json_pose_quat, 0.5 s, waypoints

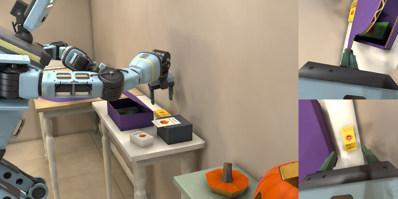R 695 -107 105, 11 20 -97, 99 -5 11, 79. L 548 122 138, 79 -23 -57, -58 1 -81, 2. Base. Camera 89 -1473 584, 35 88 -30, 93 -38 -2
{"right": {"position": [0.695, -0.107, 0.105], "rotation": [0.034, -0.715, -0.689, -0.113], "gripper": 0.079}, "left": {"position": [0.548, 0.122, 0.138], "rotation": [0.249, -0.584, 0.666, -0.392], "gripper": 0.002}, "base": [0.000, 0.000, 0.000]}

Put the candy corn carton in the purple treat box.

{"right": {"position": [0.705, -0.108, 0.032], "rotation": [0.034, -0.715, -0.689, -0.114]}, "left": {"rotation": [0.250, -0.583, 0.666, -0.393], "gripper": 0.000}}
